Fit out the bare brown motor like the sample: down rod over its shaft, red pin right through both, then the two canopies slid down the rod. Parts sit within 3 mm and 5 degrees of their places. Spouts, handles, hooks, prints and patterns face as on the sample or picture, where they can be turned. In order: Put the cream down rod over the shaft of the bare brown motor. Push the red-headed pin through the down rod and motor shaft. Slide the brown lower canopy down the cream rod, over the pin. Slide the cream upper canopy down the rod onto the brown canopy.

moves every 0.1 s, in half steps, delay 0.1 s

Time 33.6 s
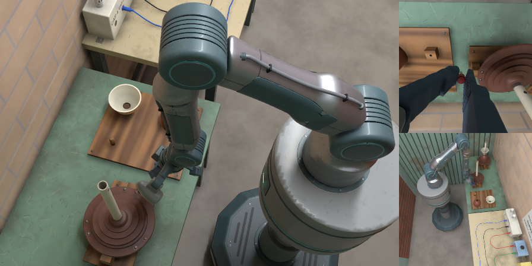C565 R478803358462592510448488416014e503649351

R491496445522496534500
R493498449523494533500
R491498453523494533500
R493498454524492532500
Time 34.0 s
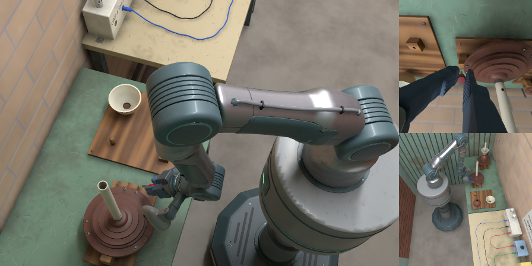C565 R476803347442578522452488413014e500659330

R493498457524490532500
R494498457523490533500
R494498459522490533500
R495498459521490534500
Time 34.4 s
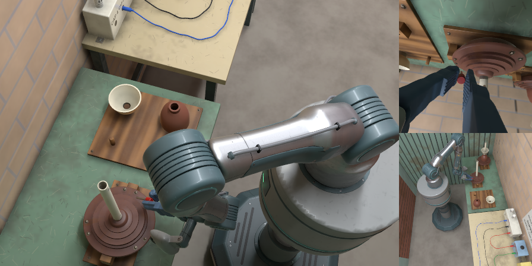C565 R474803338425560529459493409014e501673309

R495498462521490534500
R496498464519490533500
R498496466518492534500
R498496468516494532500
